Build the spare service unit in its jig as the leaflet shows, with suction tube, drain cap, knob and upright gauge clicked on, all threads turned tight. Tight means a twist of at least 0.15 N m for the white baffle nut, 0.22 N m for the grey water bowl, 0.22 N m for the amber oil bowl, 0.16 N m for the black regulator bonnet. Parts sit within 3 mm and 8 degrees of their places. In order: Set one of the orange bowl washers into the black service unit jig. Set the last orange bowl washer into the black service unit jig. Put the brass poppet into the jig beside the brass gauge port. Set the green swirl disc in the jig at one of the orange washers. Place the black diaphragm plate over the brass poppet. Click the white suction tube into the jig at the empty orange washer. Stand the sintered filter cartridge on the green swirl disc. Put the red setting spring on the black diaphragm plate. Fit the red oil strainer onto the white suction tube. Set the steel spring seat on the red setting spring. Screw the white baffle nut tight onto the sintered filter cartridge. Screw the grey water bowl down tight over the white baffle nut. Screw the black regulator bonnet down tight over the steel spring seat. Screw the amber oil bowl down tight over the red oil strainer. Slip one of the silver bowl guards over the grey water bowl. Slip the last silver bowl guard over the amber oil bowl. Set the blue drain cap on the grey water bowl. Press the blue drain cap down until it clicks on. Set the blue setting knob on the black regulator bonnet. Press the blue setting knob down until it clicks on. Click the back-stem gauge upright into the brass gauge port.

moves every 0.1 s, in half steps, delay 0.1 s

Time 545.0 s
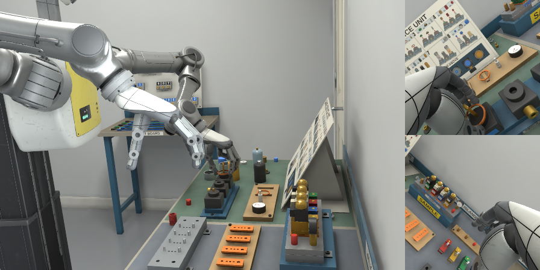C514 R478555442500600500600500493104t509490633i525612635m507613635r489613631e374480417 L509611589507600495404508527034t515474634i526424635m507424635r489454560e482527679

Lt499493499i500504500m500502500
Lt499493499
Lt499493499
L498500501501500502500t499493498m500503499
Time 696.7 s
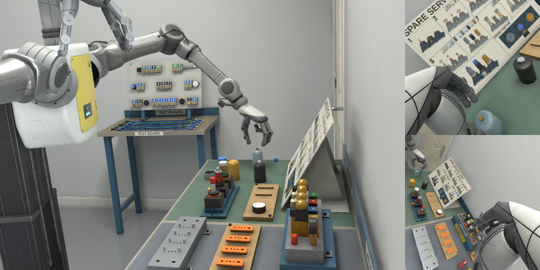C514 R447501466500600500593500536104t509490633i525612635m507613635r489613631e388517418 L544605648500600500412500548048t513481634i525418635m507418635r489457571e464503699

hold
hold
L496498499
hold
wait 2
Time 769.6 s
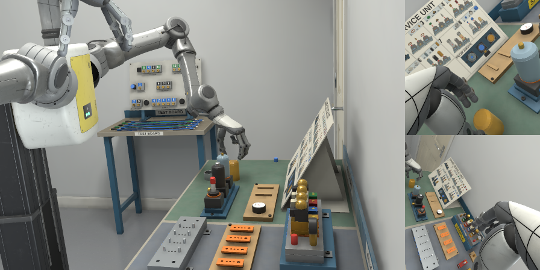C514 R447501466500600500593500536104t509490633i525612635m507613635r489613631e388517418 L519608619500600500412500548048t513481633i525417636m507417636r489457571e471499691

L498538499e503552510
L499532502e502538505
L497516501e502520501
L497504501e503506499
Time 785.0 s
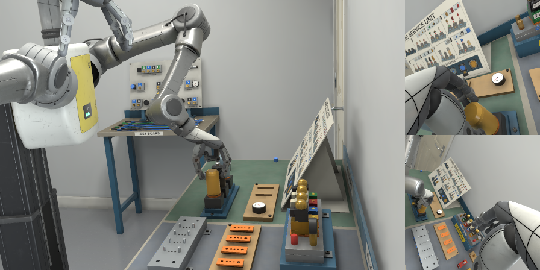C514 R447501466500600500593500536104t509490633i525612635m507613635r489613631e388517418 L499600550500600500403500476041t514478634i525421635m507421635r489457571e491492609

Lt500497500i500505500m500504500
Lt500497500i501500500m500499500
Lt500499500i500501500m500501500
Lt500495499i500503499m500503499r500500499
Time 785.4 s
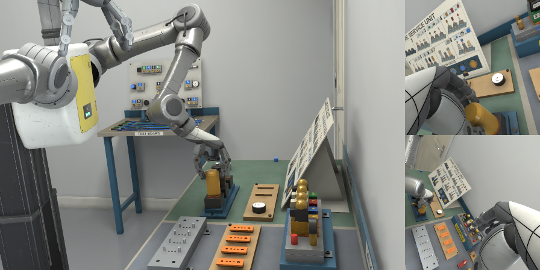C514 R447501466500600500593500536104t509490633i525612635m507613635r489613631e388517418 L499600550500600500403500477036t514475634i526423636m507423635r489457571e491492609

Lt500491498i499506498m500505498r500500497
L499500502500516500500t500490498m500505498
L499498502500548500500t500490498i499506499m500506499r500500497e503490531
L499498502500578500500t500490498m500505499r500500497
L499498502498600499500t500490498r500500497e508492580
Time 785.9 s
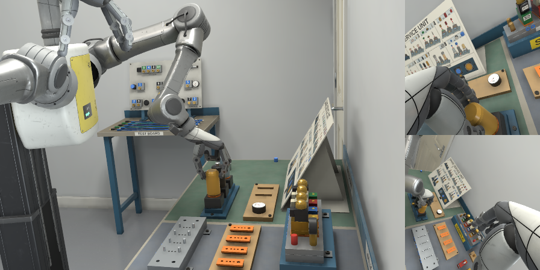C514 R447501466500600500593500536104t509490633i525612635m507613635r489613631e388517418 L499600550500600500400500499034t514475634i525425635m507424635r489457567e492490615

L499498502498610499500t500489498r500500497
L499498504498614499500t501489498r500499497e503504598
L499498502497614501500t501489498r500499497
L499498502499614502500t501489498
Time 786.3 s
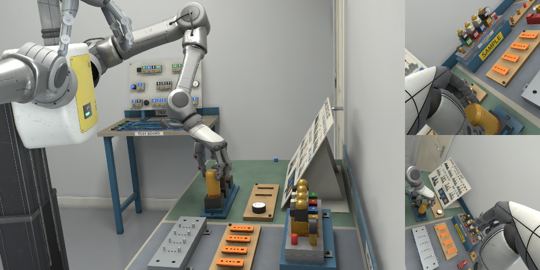C514 R447501466500600500593500536104t509490633i525612635m507613635r489613631e388517418 L499600550501600500430500571034t514475634i525425635m507425635r489456563e492490634

L499498502499614502500t501489498m500503499r500499498
L499500502497614501500t501488497
L501500503497614501500t501489498r500499499
L501498503499614502500t501489498r500498499e512542475
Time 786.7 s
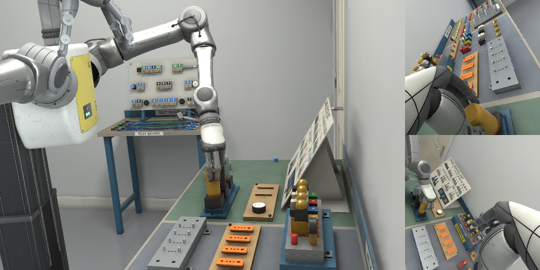C514 R447501466500600500593500536104t509490633i525612635m507613635r489613631e388517418 L499601550501600500505500600034t514475634i525426635m507425635r489455561e493495639

L500498500499614502500t500489498
L500500500501614503500t500489498
L500500500502614501500t500489498
L498498499500614500500t500489498
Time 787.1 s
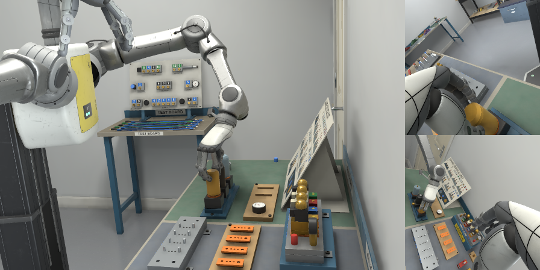C514 R447501466500600500593500536104t509490633i525612635m507613635r489613631e388517418 L500601550500600500577500563034t514474634i526425635m507424635r489453560e495502626

L499498497500612500500t500490498m500504499
L499498497502612501500t500490498e488532392
L496498499502614501500t500490498
L496500499503614499500t500490498m500505499
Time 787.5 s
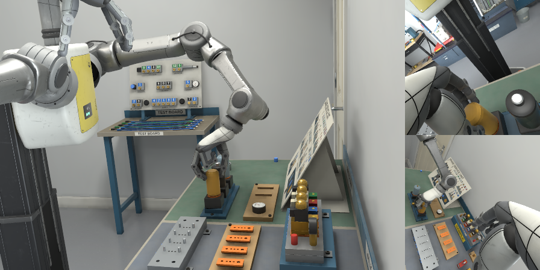C514 R447501466500600500593500536104t509490633i525612635m507613635r489613631e388517418 L500601550500600499599500486034t515474634i526425635m507424635r489453560e493507606

L496500499503614499500t500490498
L496498499503614499500t500490498
L496498500501614498500t500490498
L496500500501614498500t500490498
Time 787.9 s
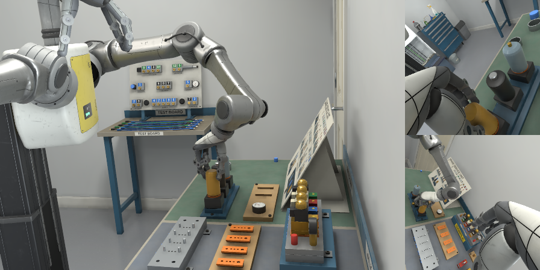C514 R447501466500600500593500536104t509490633i525612635m507613635r489613631e388517418 L500601550500600500557500418034t515474634i526425635m507424635r489453560e488503592

L496500500503614499500t500490498e476460463
L496498500503614499500t500490498
L495498502500614500500t500490498e486454492
L495498502500614500500t500490498m500504499e500466517
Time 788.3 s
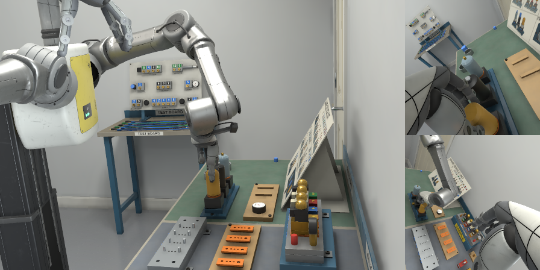C514 R447501466500600500593500536104t509490633i525612635m507613635r489613631e388517418 L500601550500600500467500406033t515474634i526425635m507424635r489453560e484493587

L497498503500614500500t500490498
L497500503500612500500t500490498
L497498503500612500500t500489498
L497498503500612500500t500489498
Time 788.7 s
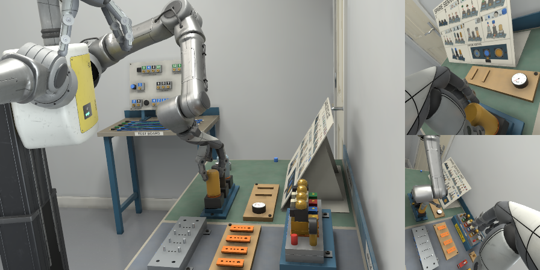C514 R447501466500600500593500536104t509490633i525612635m507613635r489613631e388517418 L500601550500600500408500461034t514475634i525425635m507425635r489453560e484484593

L497500503498606499500t500489498e517482567
L497498503498592499500t500489498
L497498503498566499500t500489498
L497498503500532500500t500490498
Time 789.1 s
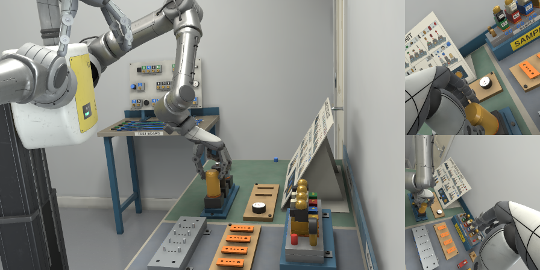C514 R447501466500600500593500536104t509490633i525612635m507613635r489613631e388517418 L499601550500600500402500522034t514475634i526425635m507425635r489453560e486480605

Lt500490498
Lt500490498
Lt500490498
Lt500490498
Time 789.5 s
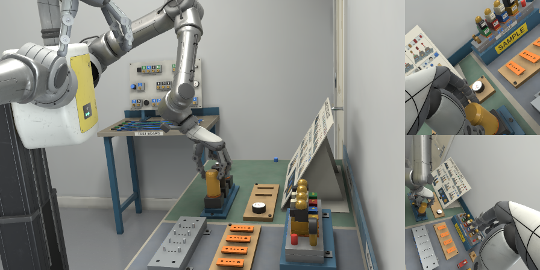C514 R447501466500600500593500536104t509490633i525612635m507613635r489613631e388517418 L499601550500600501405500530034t515474634i526425635m507424635r489453560e486479605

Lt499490498
L499498504t499490498
Lt499490498
Lt499490498
Lt499490498
Lt499490498
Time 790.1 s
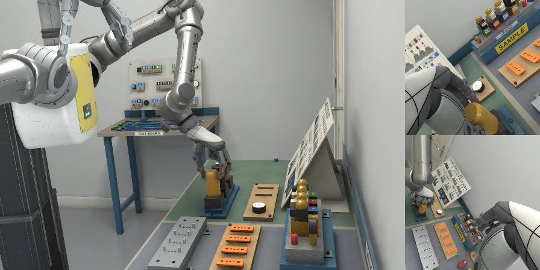C514 R447501466500600500593500536104t509490633i525612635m507613635r489613631e388517418 L499601550500600500404500529035t514475634i526424635m507424635r489453560e486479605

Lt499492498i499504499m500503499
Lt500497500i500501500m500501500
Lt500501500i500499500m500499500
hold
Lt500501500i500499500m500499500
Lt500501500i500499500m500499500
Lt500503500i500497500m500497500
hold
Lr500501503
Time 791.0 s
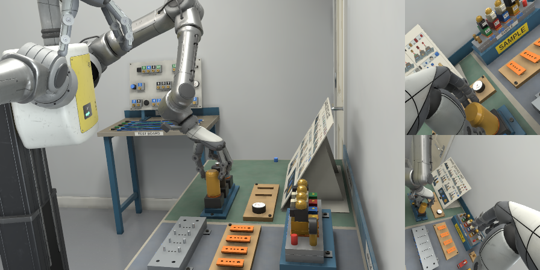C514 R447501466500600500593500536104t509490633i525612635m507613635r489613631e388517418 L499601550500600500404500529041t514478634i526421635m507420635r489453560e486479606

Li500499500m500499500r500501505
L497500501498492499500r500501506
L499500502498454499500r500501506
L499498502500414500500r500502505
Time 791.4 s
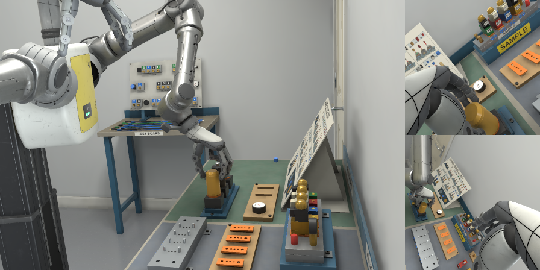C514 R447501466500600500593500536104t509490633i525612635m507613635r489613631e388517418 L500601550500600499401500516043t514479634i526420635m507420635r489455567e486481604

L497498501502396501500r500502504
L496500500502390501500
L496500500500388500500
L497498501500390500500r500500501
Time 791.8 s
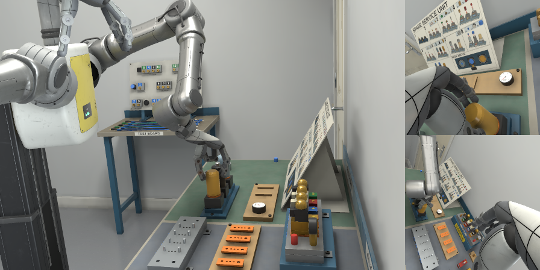C514 R447501466500600500593500536104t509490633i525612635m507613635r489613631e388517418 L500601550500600500419500441043t514479634i526420635m507420635r489457571e486490595

L497500503500390500500
L497500503502390501500
L497500501502390501500
L499498502500392500500
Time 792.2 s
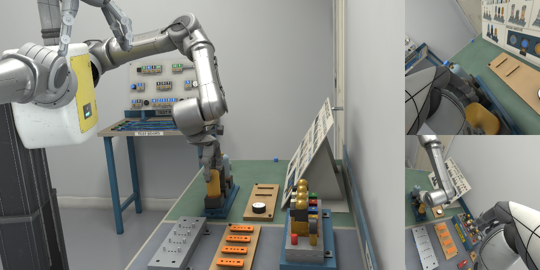C514 R447501466500600500593500536104t509490633i525612635m507613635r489613631e388517418 L499601550500600501497501400043t514479634i526420635m507420635r489456571e488503593

L499500502500392500500e510554512
L499500504500392500500
L499500504498392499500
L499498504498392499500
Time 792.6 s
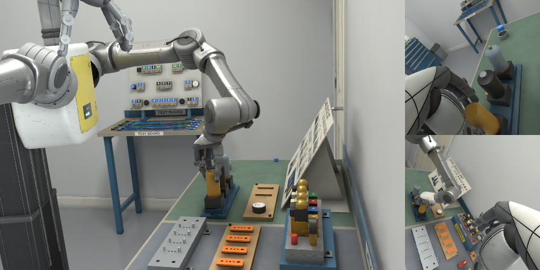C514 R447501466500600500593500536104t509490633i525612635m507613635r489613631e388517418 L499601550500600501562501422043t514479634i526420635m507420635r489456571e491513598

L499498504498390499500
L499500504498390499500
L499500504498392499500
L499498504497390501500e513506599
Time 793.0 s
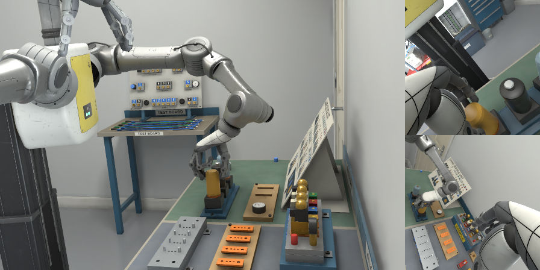C514 R447501466500600500593500536104t509490633i525612635m507613635r489613631e388517418 L500601550500600501600500491043t514479634i526420635m507420635r489456571e495519615

L499498504498390499500
L499498504498390499500
L497498503496392499500
L497498503496390499500
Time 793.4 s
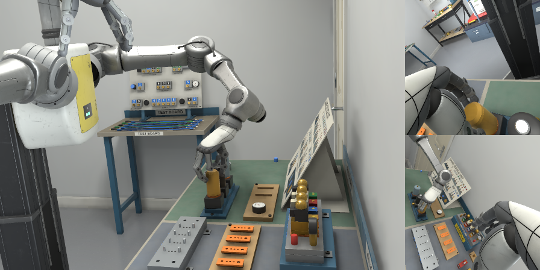C514 R447501466500600500593500536104t509490633i525612635m507613635r489613631e388517418 L500601550499600501575500566043t514479634i526420635m507420635r489456571e496516637

L497498503496390499500
L495496502497390497500
L494496500497392497500
L492496499496392499500
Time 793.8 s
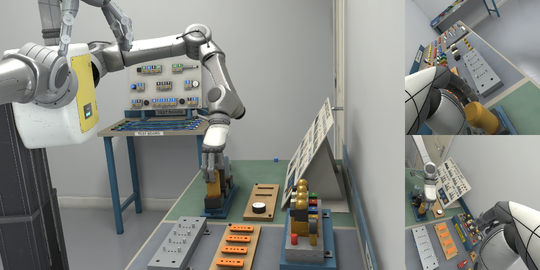C514 R447501466500600500593500536104t509490633i525612635m507613635r489613631e388517418 L500601550499600500494500600043t514479634i526420635m507420635r489456571e494500643

L493494497498392499500e473362370
L496492500499392497500e469398368
L502496507501390496500e477448399
L503498510502390494500e492496431
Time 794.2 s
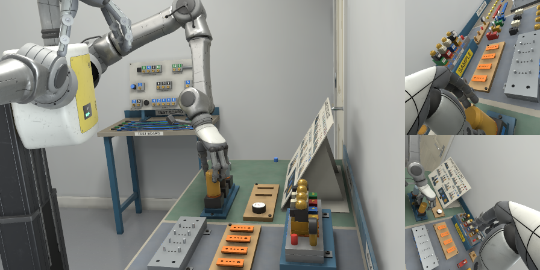C514 R447501465500600500593500536104t509490633i525612635m507613635r489613631e388517418 L499600548498600498431500572045t513480634i526420635m507419635r489456571e489479620

L498502510504390495500e508536456
L494502510505394498500e517560472
L493500508505404498500t500498500e511552461
L492498503505422498500t500499500e499528446
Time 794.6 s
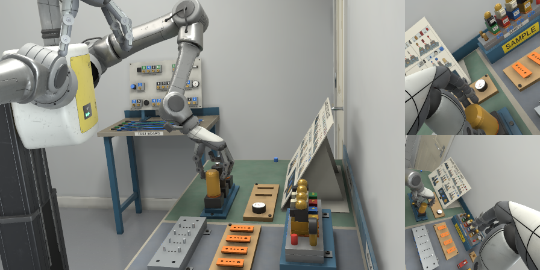C514 R447501466500600500593500536104t509490633i525612635m507613635r489613631e388517418 L500601550499600498400499503043t514479634i526420635m507420635r489456571e491489613

L493496502503456497500
L493496502503486497500
hold
L498496506501500498500
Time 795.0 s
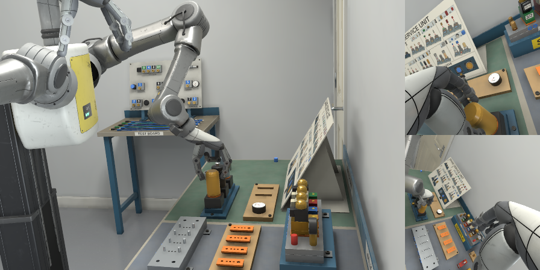C514 R447501466500600500593500536104t509490633i525612635m507613635r489613631e388517418 L499601550500600500401500483043t514479634i526420635m507420635r489456571e490490608

hold
hold
hold
hold
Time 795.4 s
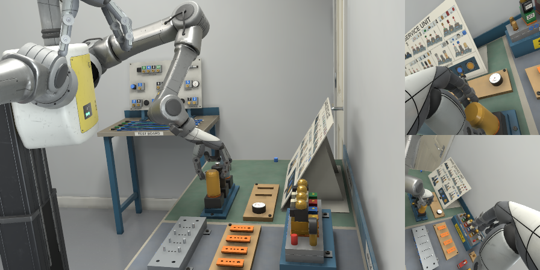C514 R447501466500600500593500536104t509490633i525612635m507613635r489613631e388517418 L499601550500600500401500483043t514479634i526420635m507420635r489456571e490490608

Lt501497500i500504500m500504500
Lt501495500i500505500m500505500
Li500505500m500505500
Lt501496500i500505500m500505500
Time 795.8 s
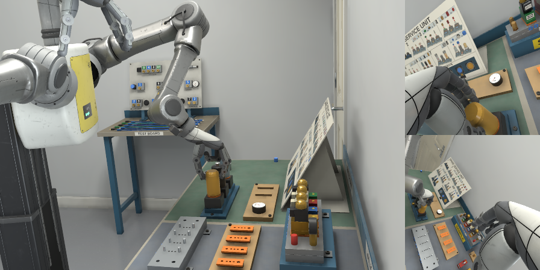C514 R447501466500600500593500536104t509490633i525612635m507613635r489613631e388517418 L499601550500600500401500483035t514476634i526424636m507424636r489456571e490490608

Li499502499m500502499
Lt501487497i499506498m500506497r500500498
Lt502477494i498511497m500510496r500500497
Lt502475492i499513497m500512496r500500497
L499498502500518500500t502475493i498514497r500500497
L500498500500548500500t502475493r500500497
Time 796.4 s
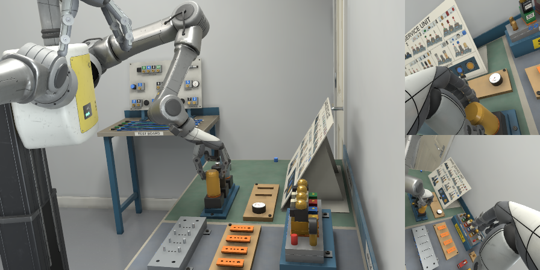C514 R447501466500600500593500536104t509490633i525612635m507613635r489613631e388517418 L499601550500600500401500488032t515473634i526425635m507426635r489456568e491490610

L500498500500576500500t502475493i498513497r500500497e507494559
L499498502498598499500t502475493r500500497e508494580
L497498501498610499500t502475493r500499497
L498498499499614502500t502474493r500499497e505508598
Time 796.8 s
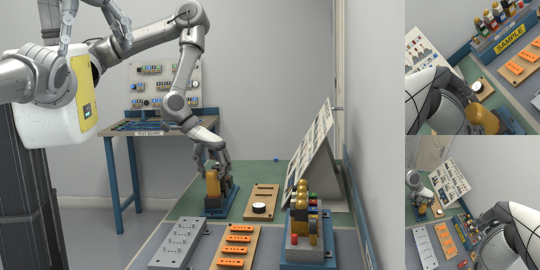C514 R447501466500600500593500536104t509490633i525612635m507613635r489613631e388517418 L500601550501600500414500551032t515474634i525425635m507426635r489456564e492489625

L498498499499614502500t502474492r500499497e501512586
L497498501497614501500t502474492r500499498
L497498501497614501500t502474492
L497498501497612501500t502474492r500498499
